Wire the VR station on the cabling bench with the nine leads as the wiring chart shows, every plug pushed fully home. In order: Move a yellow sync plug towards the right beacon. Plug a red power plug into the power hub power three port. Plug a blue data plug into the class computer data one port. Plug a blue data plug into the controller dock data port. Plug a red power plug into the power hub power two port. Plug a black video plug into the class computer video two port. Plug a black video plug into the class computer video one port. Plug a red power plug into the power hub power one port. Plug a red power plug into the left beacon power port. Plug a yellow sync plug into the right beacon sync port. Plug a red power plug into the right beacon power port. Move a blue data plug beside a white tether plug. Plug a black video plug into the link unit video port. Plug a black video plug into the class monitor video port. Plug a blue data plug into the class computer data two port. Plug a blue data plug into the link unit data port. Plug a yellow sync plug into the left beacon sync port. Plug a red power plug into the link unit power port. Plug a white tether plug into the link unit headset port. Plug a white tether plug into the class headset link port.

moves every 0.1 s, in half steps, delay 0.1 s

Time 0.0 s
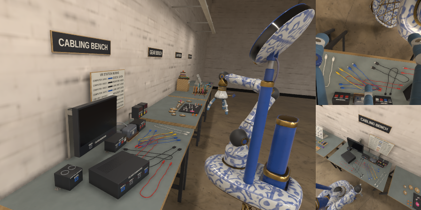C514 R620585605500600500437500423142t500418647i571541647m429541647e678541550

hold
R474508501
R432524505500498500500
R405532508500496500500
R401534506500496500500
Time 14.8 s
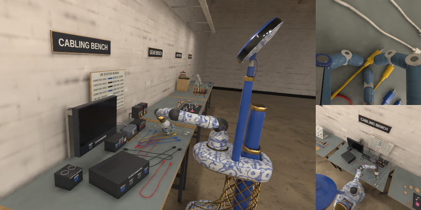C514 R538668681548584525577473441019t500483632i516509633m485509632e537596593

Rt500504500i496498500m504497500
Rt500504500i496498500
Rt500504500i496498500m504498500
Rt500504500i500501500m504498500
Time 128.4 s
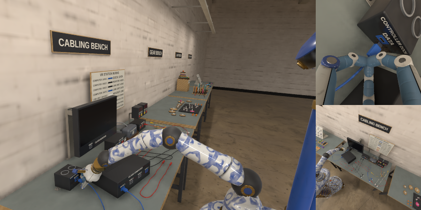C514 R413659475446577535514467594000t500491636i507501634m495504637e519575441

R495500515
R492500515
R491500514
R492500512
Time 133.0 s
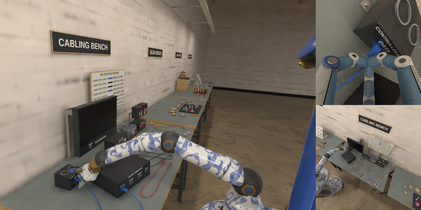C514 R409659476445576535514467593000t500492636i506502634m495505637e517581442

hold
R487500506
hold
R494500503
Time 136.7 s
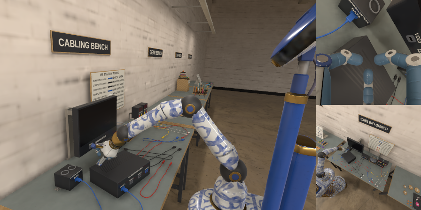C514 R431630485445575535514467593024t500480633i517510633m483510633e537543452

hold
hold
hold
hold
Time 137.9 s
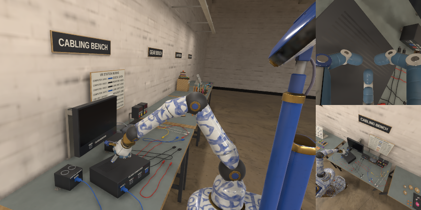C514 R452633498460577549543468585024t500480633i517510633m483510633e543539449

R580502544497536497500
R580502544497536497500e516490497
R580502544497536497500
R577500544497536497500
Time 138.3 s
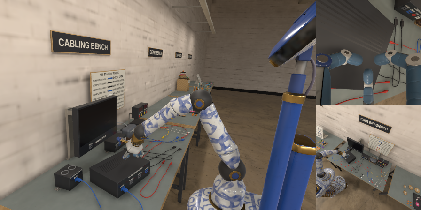C514 R470634508475579556563470571024t500480633i517510633m483510633e547536449

R578502545496536498500
R578508545496536498500
R577512544496536498500
R576518542496536498500
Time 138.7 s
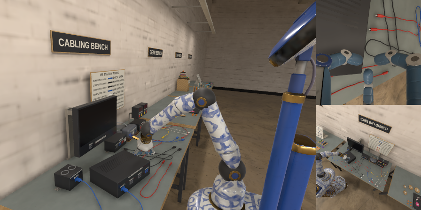C514 R490635519493581558582471550024t500480633i517510633m483510633e551534452

R574526541497536500500
R570534539497534500500
R563548537497534500500
R555560534497536500500
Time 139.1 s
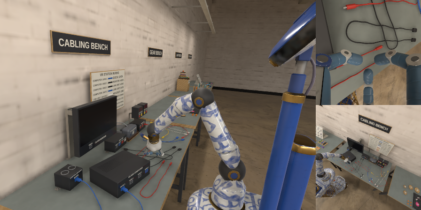C514 R504640527506582556591472530024t500480633i517510633m483510633e549535454

R544560528497532500500e454532520
R534554523497526500500
R523542517497518500500
R511532512500510500500
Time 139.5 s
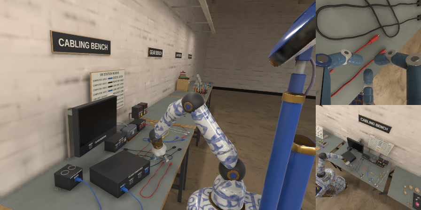C514 R515653534519584551596473508024t500480633i517510633m483510633e540542460

R503516506500504500500
hold
R500500500
hold
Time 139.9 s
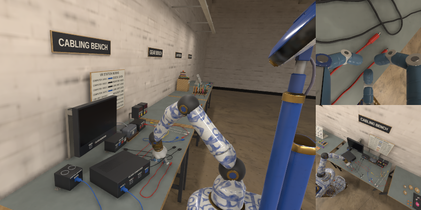C514 R516657536522584550596473504024t500480633i517510633m483510633e537545462

hold
R502506511
R504512523500498500500
R505518533
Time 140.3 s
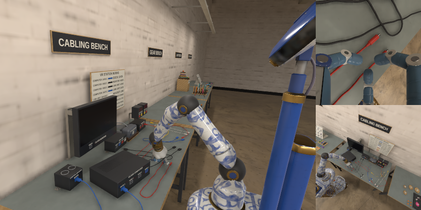C514 R517659537522584550596473504024t500480633i517510633m483510633e537545462

R505522539501496501500
R505524536
R506522527500498500500
R502520514500498500500
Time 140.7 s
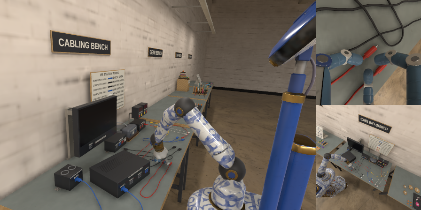C514 R518664545521584550596473506024t500480633i517510633m483510633e534549468

R501518504
R500516500
R500516500
R500514500
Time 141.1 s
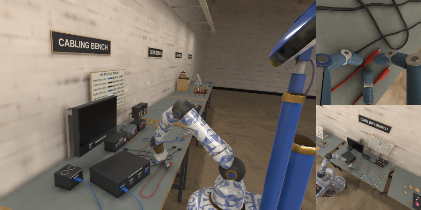C514 R518667546520584550596473506023t500481632i517510633m483510633e532552470

R501514501
Rt500498501
Rt500497502
hold
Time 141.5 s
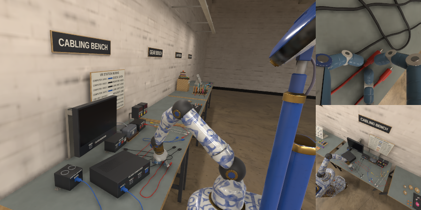C514 R517668546519584550596474506022t500482631i517510633m484510632e532553470

Rt500496502
Rt500501502i497499500m501498501
R503506500t500504501i495497500m503497501
R503502500
Rt500505500i495497500m504497500
Ri495497500m505497500
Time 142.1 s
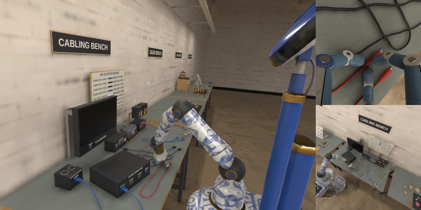C514 R517668546519584550596474507016t500484632i513508633m486508633e532552470

Rt500504501i495497500m505497500
Rt500504501i500500499m505497500
Rt500504500m505497499
R500502500t500501499i498499499m502499498
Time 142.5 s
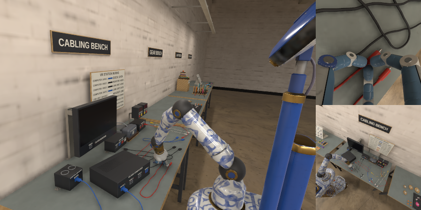C514 R518668546520584550596473506007t500489633i511506633m491505634e532552470

R501496501t500502498i495497498m504497497
R501488501t500504496i492495496m507496494
R500480500t500505496m507495494
R500474500t500504497i496498497m506496495e512486489
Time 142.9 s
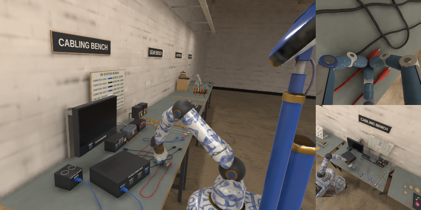C514 R518667546520584550596473506004t500489633i508505631m492505633e533552470

R501474499t500504498i498499499
R500476500
R500486500
hold
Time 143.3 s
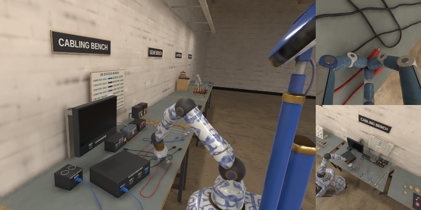C514 R518661546520584550596473507002t500490632i506503630m492506633e536549468

hold
hold
R500472500t500506496i496498497m507494494
R500442500501498499500t500510493i490495493m513491489
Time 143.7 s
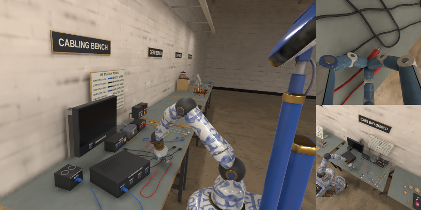C514 R518660546520584550596473507002t500490633i506503630m492506633e536548468

R503416497506494497500i490494492m514491488
R502402496512490495500t500511492i489494492m514490487
R502394493516488494500i489494491m515490486
R502394493519486494500t500512491i488494490e549460450
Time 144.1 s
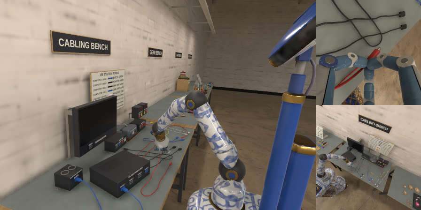C514 R518641546519580557595470511001t500490633i505503630m492506633e545540463

R502396493520486493500t500513491i488493490m517489485
R500394492520486493500t500513490i487493489m517488484
R500394492520486495500i486492488m518488483
R502394493520486495500t500514489
